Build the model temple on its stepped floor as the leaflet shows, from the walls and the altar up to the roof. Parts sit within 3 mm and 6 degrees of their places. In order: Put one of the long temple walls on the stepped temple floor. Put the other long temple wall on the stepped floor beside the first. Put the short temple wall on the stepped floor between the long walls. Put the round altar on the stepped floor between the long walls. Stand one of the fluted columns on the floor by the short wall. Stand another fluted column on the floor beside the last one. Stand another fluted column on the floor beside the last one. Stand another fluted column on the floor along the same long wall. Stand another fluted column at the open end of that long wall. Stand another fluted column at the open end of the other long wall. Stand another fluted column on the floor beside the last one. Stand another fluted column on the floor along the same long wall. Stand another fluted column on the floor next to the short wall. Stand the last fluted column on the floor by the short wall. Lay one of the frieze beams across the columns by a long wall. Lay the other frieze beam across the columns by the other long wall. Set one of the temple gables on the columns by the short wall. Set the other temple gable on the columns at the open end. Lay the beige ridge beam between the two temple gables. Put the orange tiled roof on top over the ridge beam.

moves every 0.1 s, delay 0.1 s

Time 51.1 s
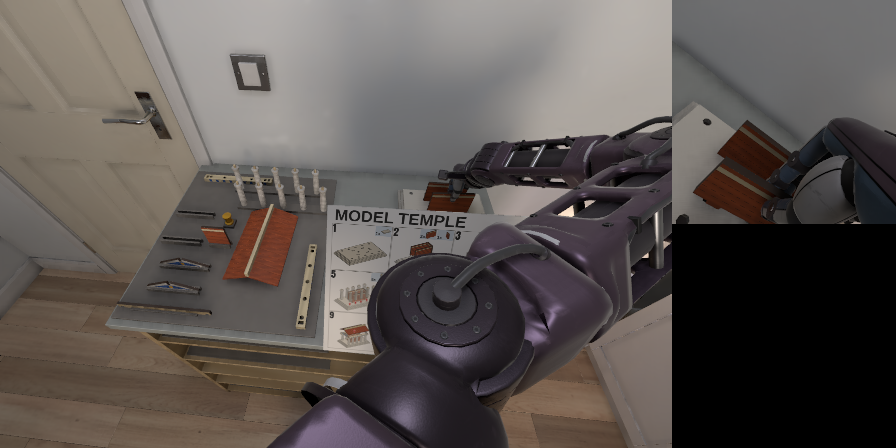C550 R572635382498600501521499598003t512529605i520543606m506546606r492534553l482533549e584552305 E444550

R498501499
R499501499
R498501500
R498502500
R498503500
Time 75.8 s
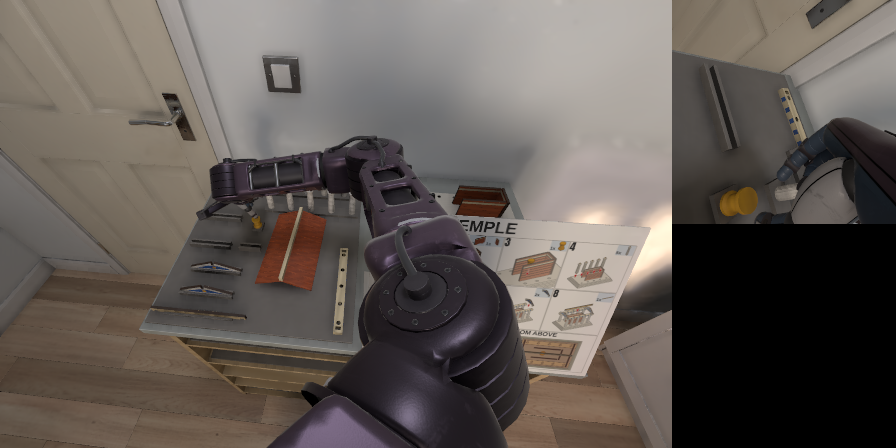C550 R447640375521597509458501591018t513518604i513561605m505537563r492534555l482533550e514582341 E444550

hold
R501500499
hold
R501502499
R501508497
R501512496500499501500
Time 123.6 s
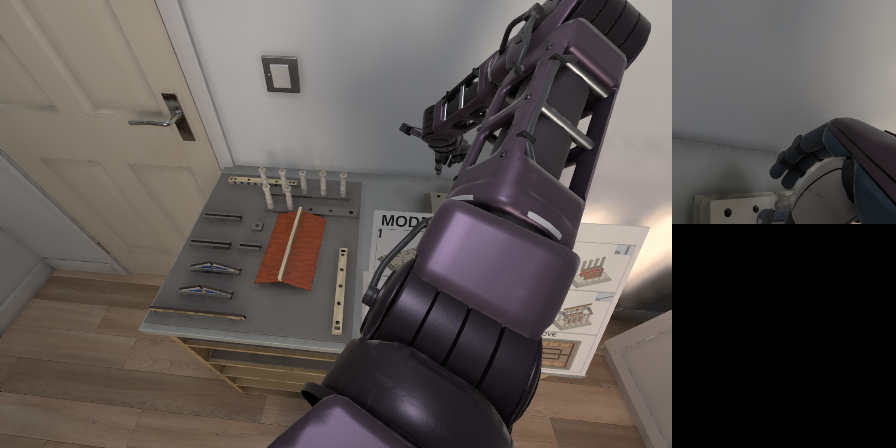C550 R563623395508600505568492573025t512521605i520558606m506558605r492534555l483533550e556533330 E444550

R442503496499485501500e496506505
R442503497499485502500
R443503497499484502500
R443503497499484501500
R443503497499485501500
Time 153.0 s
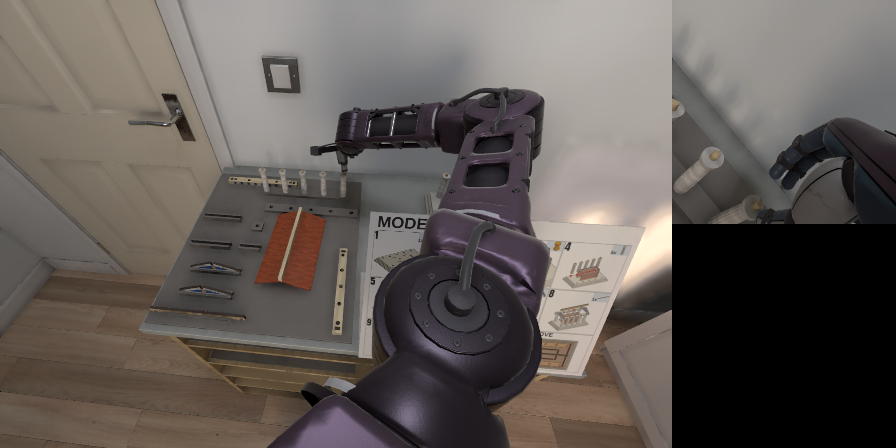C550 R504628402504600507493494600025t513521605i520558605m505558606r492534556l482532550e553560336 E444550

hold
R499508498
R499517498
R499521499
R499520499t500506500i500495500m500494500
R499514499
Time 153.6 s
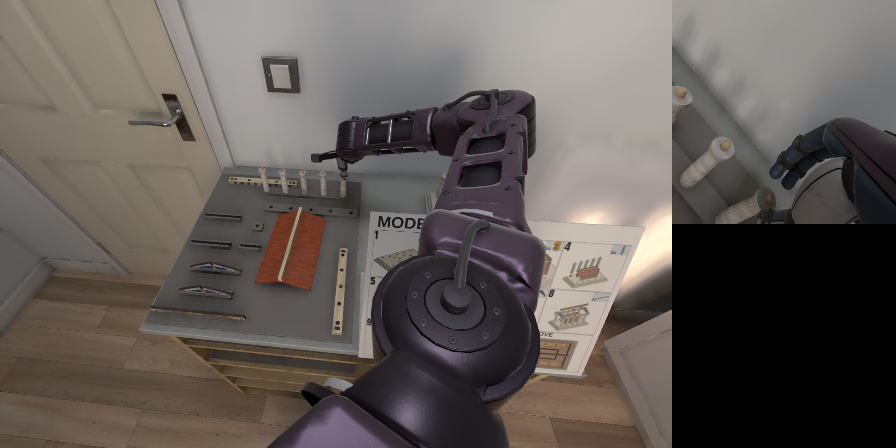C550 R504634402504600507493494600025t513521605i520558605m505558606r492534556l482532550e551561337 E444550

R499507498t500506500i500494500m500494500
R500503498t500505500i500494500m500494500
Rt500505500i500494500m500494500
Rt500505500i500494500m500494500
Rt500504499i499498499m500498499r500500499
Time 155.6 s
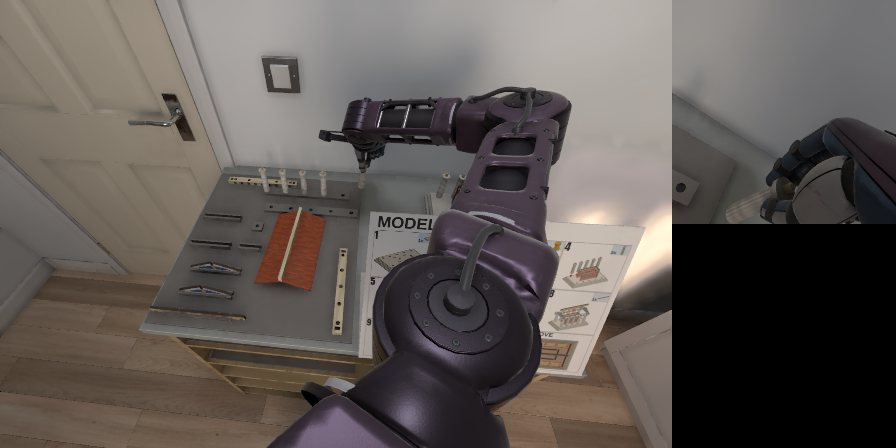C550 R518624396503600498534501594009t513528605i520550605m505549605r492534553l482533548e559559332 E444550

R533505482499519500500
R533506482499519500500
R534505482500519500500
R534505482500519499500
R534505483500519499500e510491491
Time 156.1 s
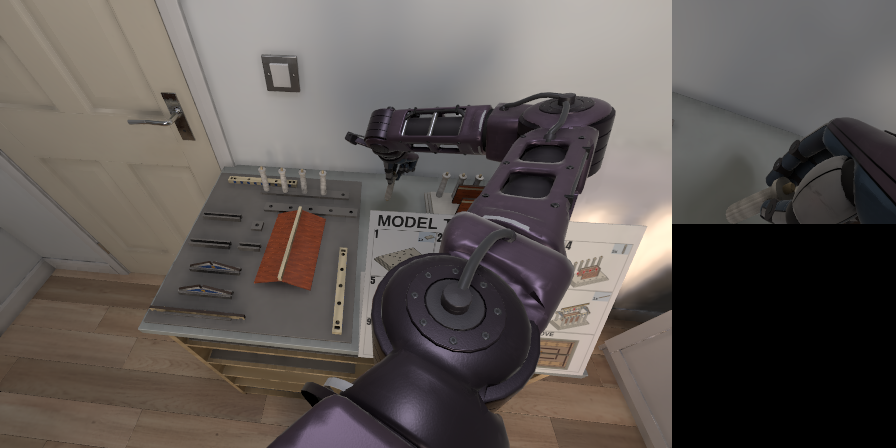C550 R536626387501600496564503577009t513528605i520550605m505549605r492534553l482533548e567558326 E444550

R533505484501519499500
R532503485501519498500
R530503485501519497500
R528501487501519498500
R527500489501518498500
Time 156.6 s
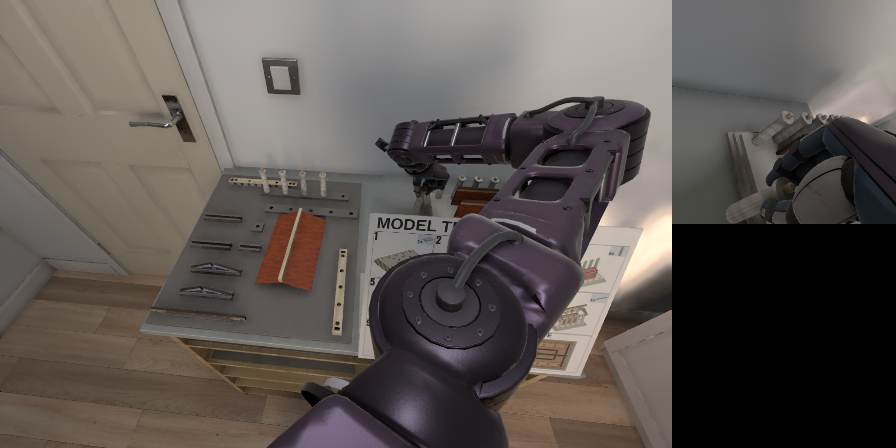C550 R553630379502600497586500551009t513528605i520550605m505549605r492534553l482533548e572556322 E444550

R526500490500518497500e493481505
R524500492500518497500e489480509
R520503494500517497500e489488509
R516507496501513497500e491497508
R510508498500508498500e493499506
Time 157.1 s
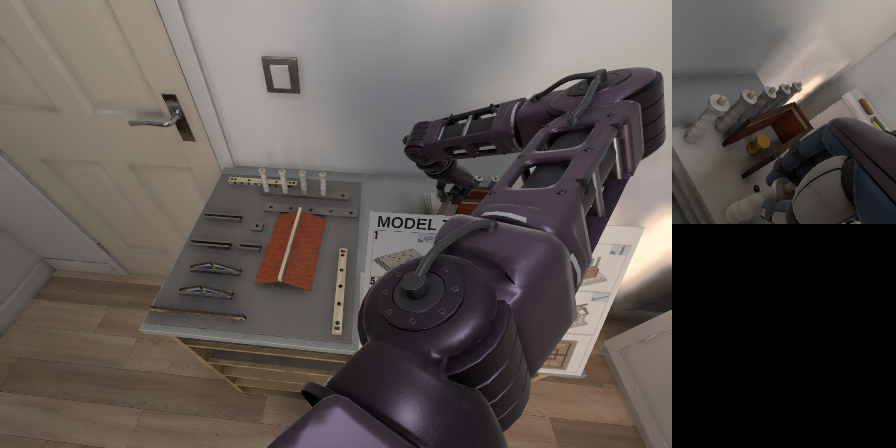C550 R566630374505600497598495521009t513528605i520550605m505549605r492534553l482533548e570548323 E444550

R504504499
hold
hold
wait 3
R498500499
hold
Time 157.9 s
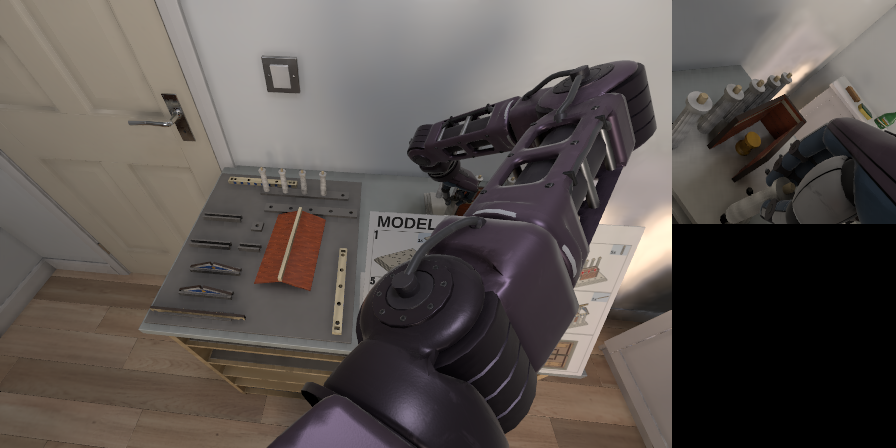C550 R569632374507600496599494514009t513528605i520550605m505549605r492534553l482533548e568548324 E444550

hold
hold
R499501501
R498503501499501499500
R498504501
R499503500e494499505
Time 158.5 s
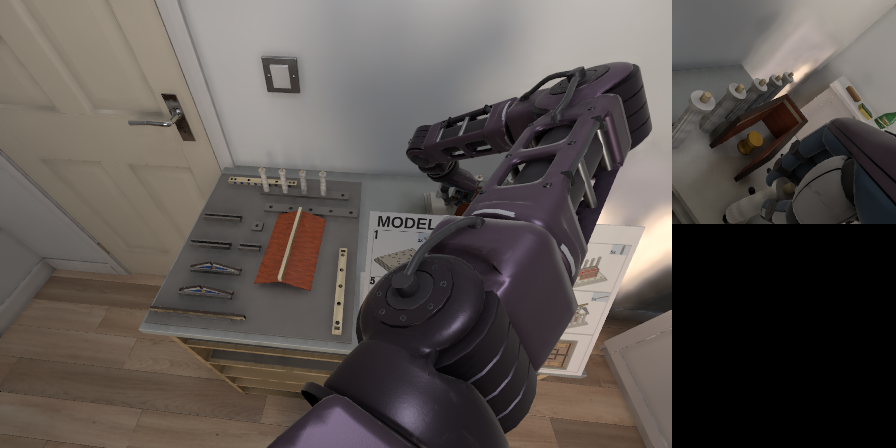C550 R569633374507600496599493514009t513528605i520550605m505549605r492534553l482533548e567549325 E444550

R499503499e494498505
R499503499e495499504
R499502499
hold
hold
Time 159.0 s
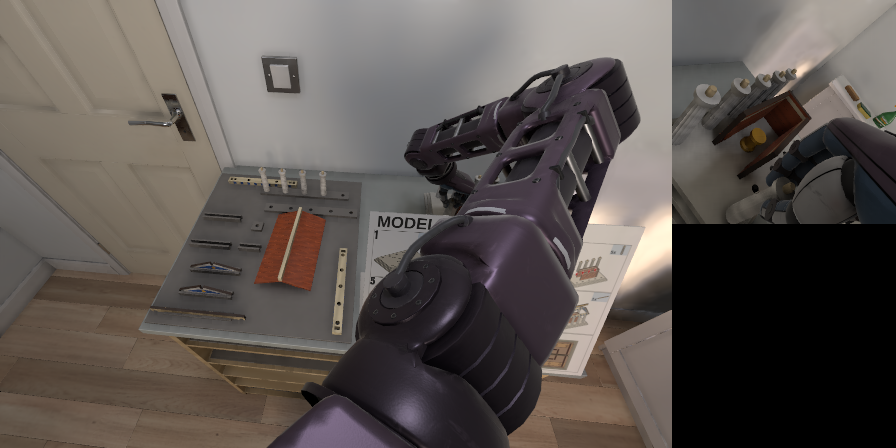C550 R569634374508600495599493514009t513528605i520550605m505549605r492534553l482533548e566548327 E444550

hold
R499501499
R499502499t500502500i500499500
R499502500t500501500m500499500
Rt500499500i500501500m500501500
R499500499t500497500i500503500m500503500
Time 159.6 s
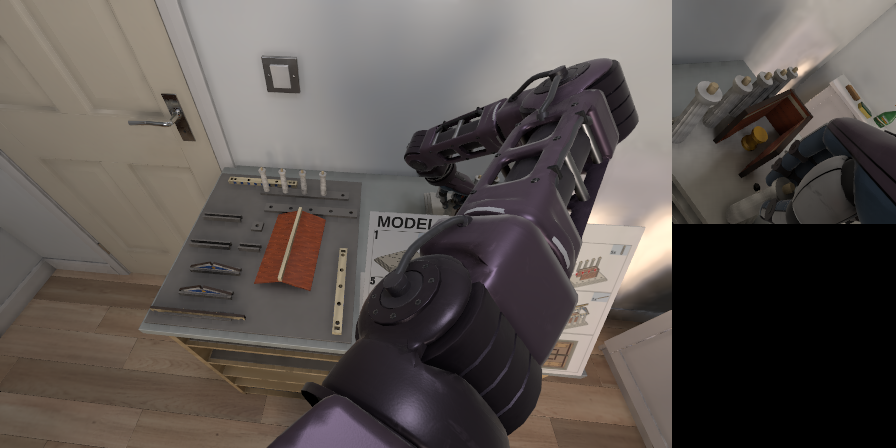C550 R569635374508600495599493514010t513528605i520550606m505550605r492534553l482533548e565549327 E444550

Rt500495500i500506500m500506500
Rt500494500i500507500m500507500r500500501l500500501
Ri500504500r500500502
Rt500498500
hold
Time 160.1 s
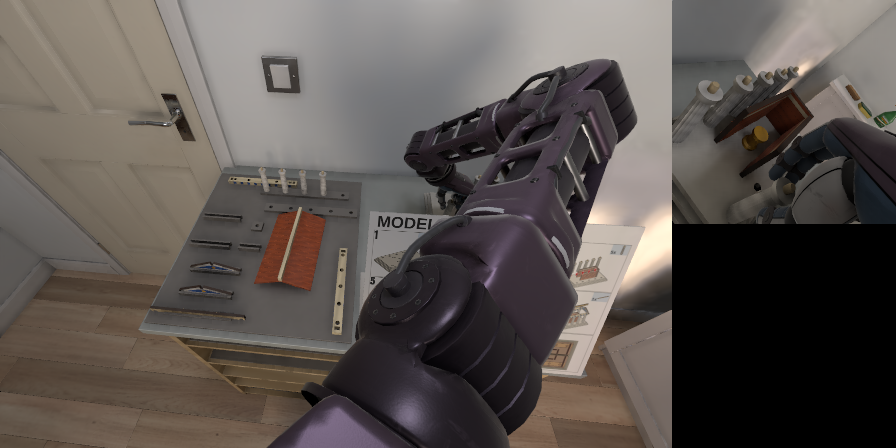C550 R569635374508600495599493514023t512522605i520557606m505557605r492534554l482533549e565549327 E444550

Rl501499501
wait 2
R499495499
R499489499
R499483499e501488497
R498479500500499500500i500501500e500485497
R494475503501494500500e499480496
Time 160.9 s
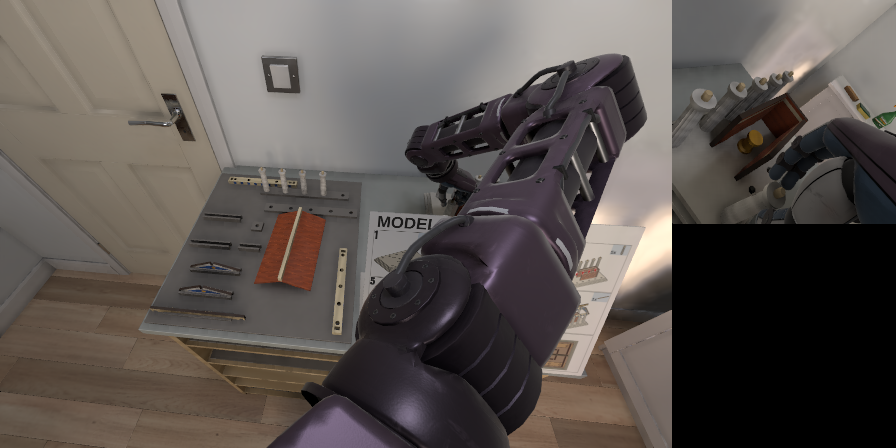C550 R569632374508600495599493514024t512521605i520557606m505558606r492534555l483532550e566546326 E444550

R487475506502488500500e497479497
R481482508502484500500e494480499
R476489510502481500500e491486503
R472494512502480501500e493493503
R470497513502480501500
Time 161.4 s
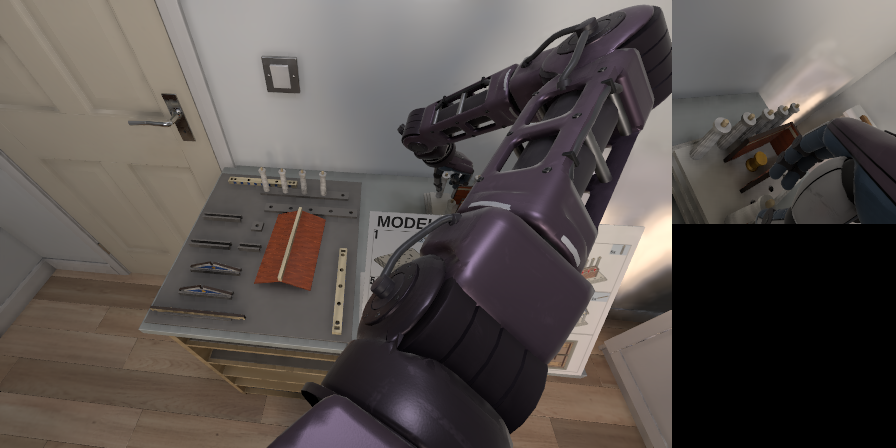C550 R562622378508600500594492534024t512521605i520558606m505558606r492534555l483532550e564536325 E444550

R468499513501481502500
R465500514501481502500
R463500515501480502500
R460501516501480502500
R458502516500480501500
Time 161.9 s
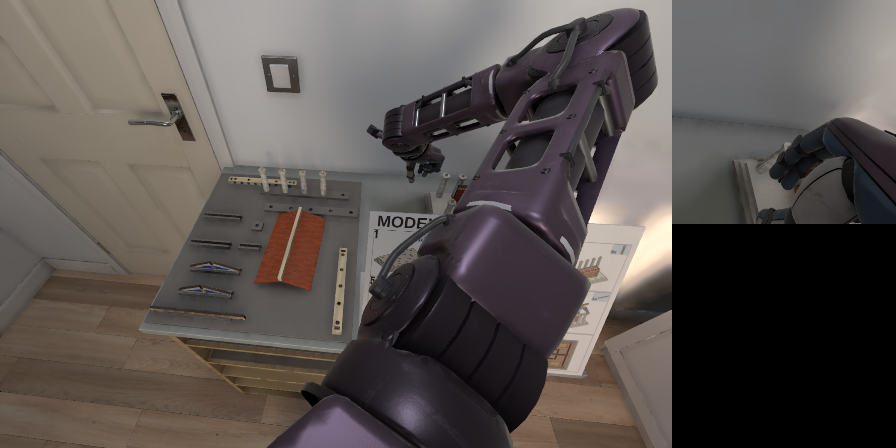C550 R545621386505600504576494564024t512521605i520558606m505558606r492534555l483532550e562539327 E444550

R457503516500481501500
R457503516500481501500
R456503516499481501500
R455503515499480500500
R454504515500480500500
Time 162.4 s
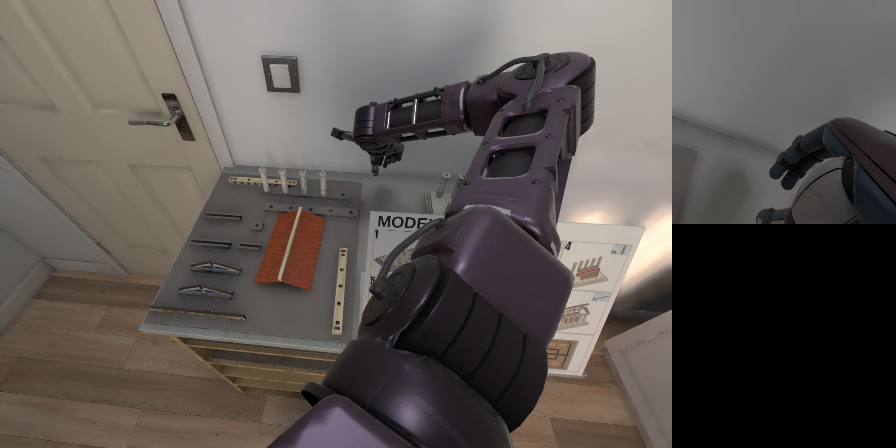C550 R523623394502600504550496587024t512521605i520558606m505558606r492534555l483532550e558550332 E444550

R452504514500480500500
R452503513500481499500
R454503512501481498500
R458504509502482497500
R468507505503484498500
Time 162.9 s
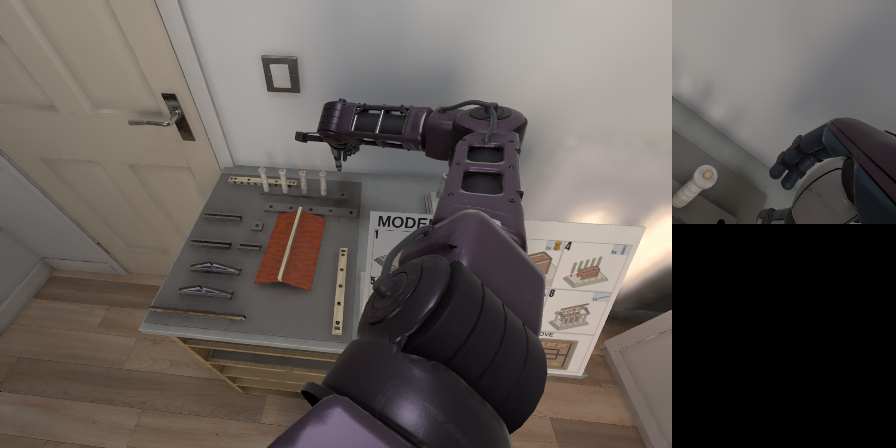C550 R500625402502600503517497599024t512521605i520558606m505558606r492534555l483532550e549567337 E444550

R478509502503488499500
R489507500502493499500
hold
hold
hold
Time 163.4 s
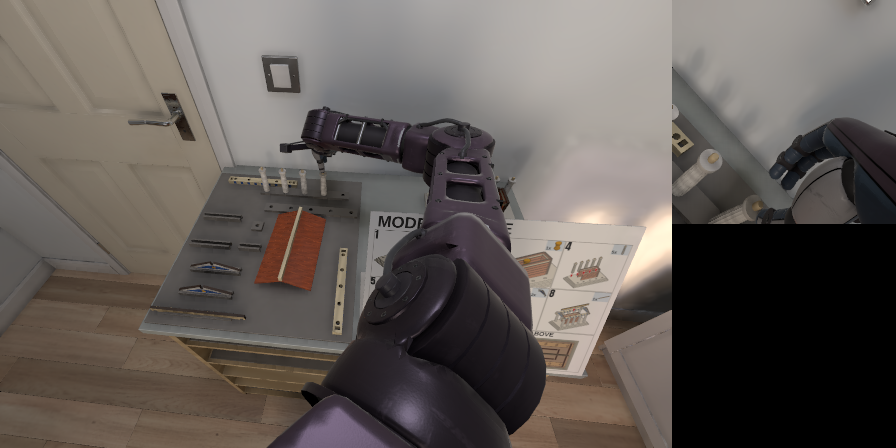C550 R490628404505600507499493600024t512521605i520558606m505558606r492534555l483532550e543574338 E444550

hold
hold
R501499499
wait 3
R499507498
R499516498500501501500
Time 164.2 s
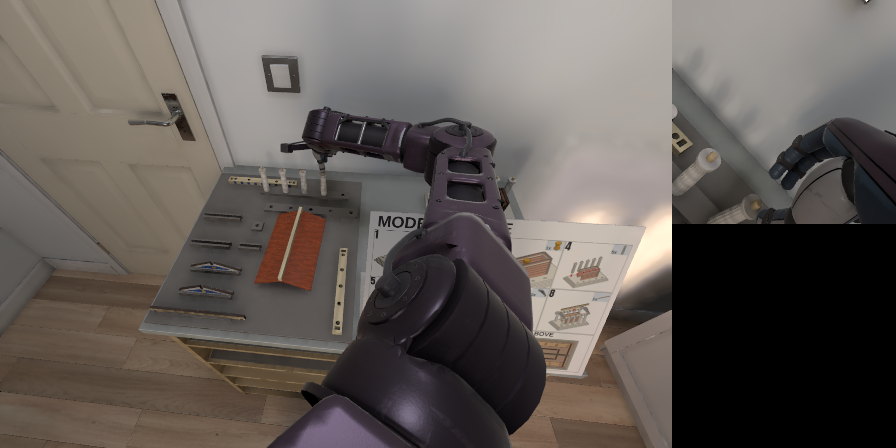C550 R490628404504600507499493600024t512521605i520558606m505558606r492534555l483532550e544574338 E444550

R499521498
R500520499t500507500i500494500m500494500
R500514499
R500508499t500507500i500493500m500494500
Rt500507499i500493499m500494499
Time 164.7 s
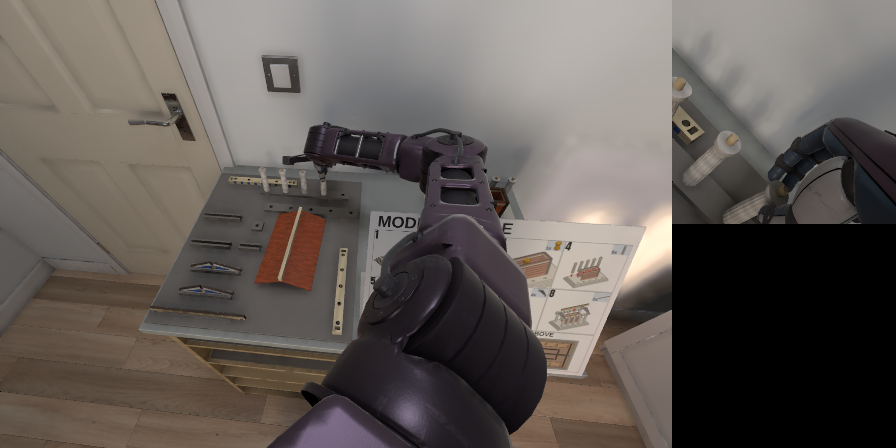C550 R490637404504600507500493600016t512525605i520554606m505553606r492534555l483532550e542578338 E444550

Rt500507499i500493499m500494499
R500500499t500503499i499498499m500499499
Rt501505498i499498499m500499499l500500499
Rr499500499
Rr499500498l500500498
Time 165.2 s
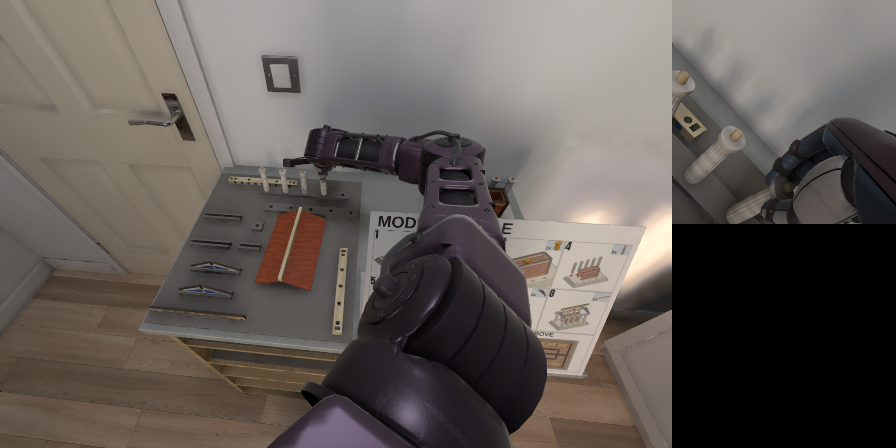C550 R490638404504600507500493600009t512528605i520550606m506550605r492534555l483532550e542578338 E444550

hold
R499495498
R499489498l500501499
R505483497500502500500
R514478495499505500500
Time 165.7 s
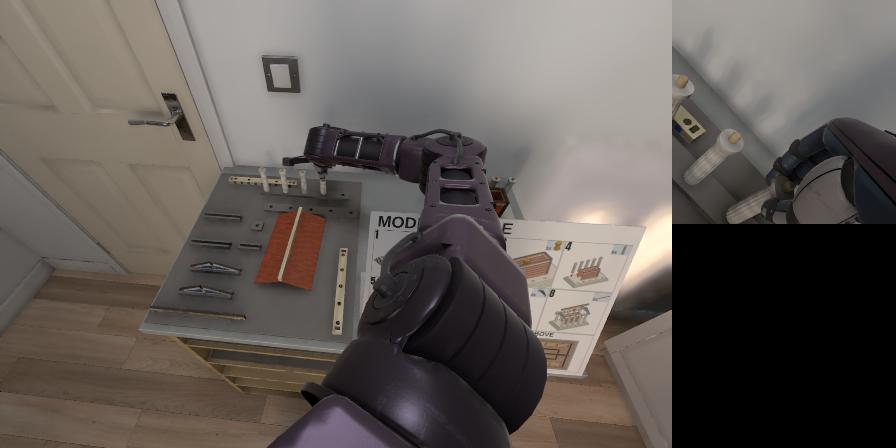C550 R490636403504600507500493600009t512529604i520550606m506550605r491534553l482533548e542577338 E444550

R526477490499510501500
R538482483498515501500t501504500
R546488477497518501500
R550492473497518501500t501504499m500499500
R550494471498518501500
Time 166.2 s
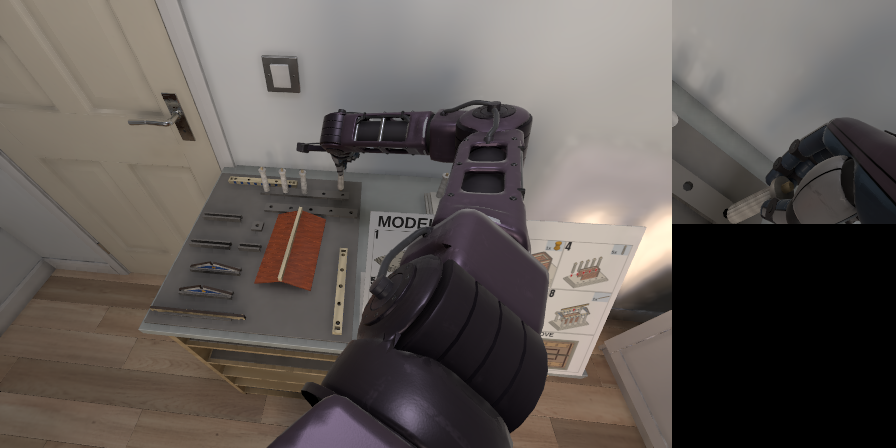C550 R505627397503600504519496598009t512529605i520550606m506550605r491534553l482534547e553563336 E444550

R551495469498519501500e517455486
R549496469497519501500e514461485
R548497469498518501500
R550498468498519500500
R550497468498519500500
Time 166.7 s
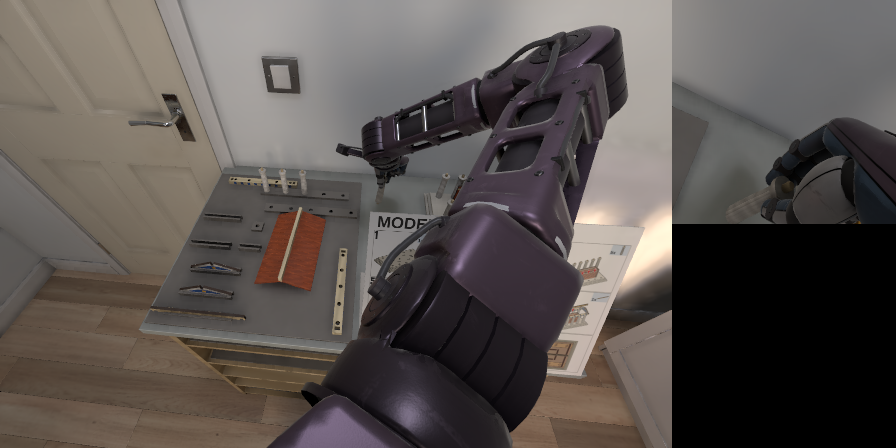C550 R530625382502600500549499587009t512529605i520550606m506550605r491534553l482534547e561540329 E444550

R549497469498520500500
R549497470499520500500
R548497473499520500500
R547497476499520499500
R544497481500520498500
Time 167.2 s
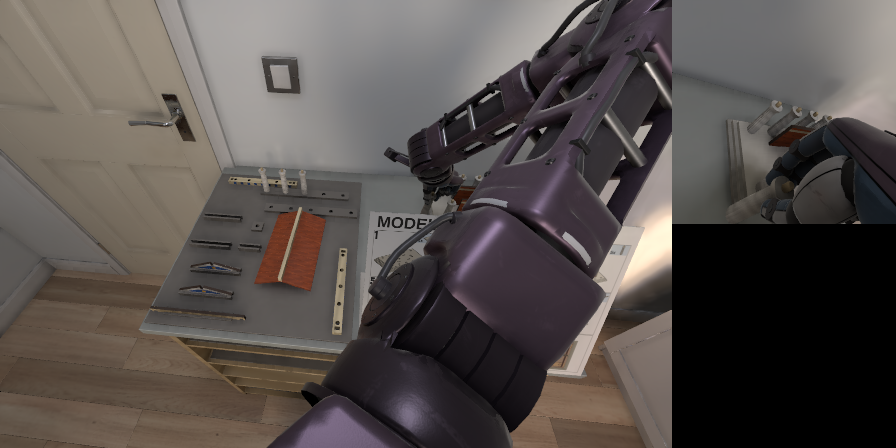C550 R555624367500600499576501565009t512529605i520550606m506550605r491534553l482534547e565527320 E444550

R540498488500520498500
R535500498500520497500
R529503508500520497500
R521508518500518496500
R513513524500517496500
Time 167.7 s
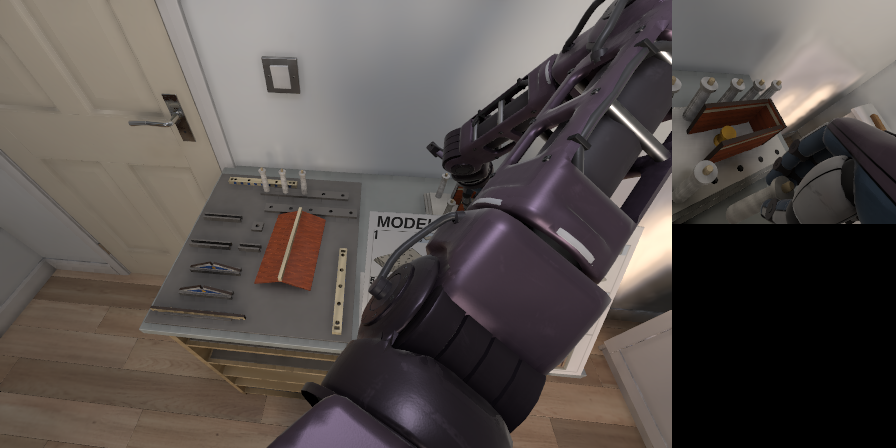C550 R575624364503600498594498534009t512529605i520550606m506550605r491534553l482534547e566526319 E444550

R506517522500514497500
R501518515500509498500
R499514507500504498500
hold
hold
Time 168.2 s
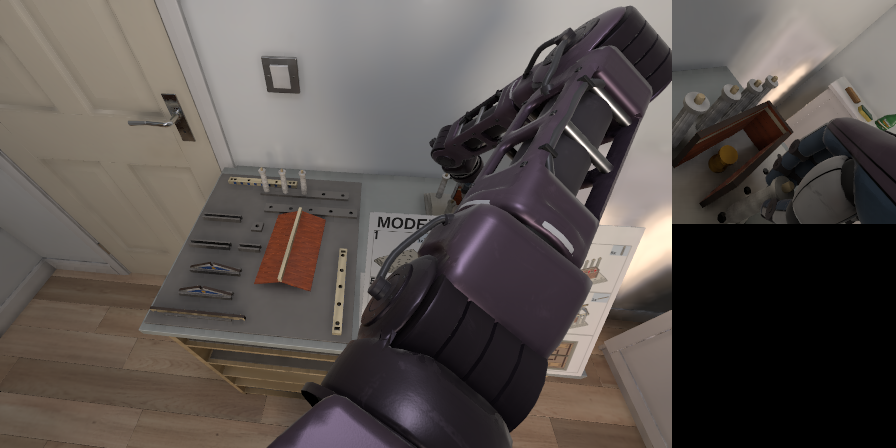C550 R580632372507600496599494514009t512529605i520550606m506550605r491534553l482534547e563538326 E444550

hold
hold
R499500500
hold
R498500500
hold
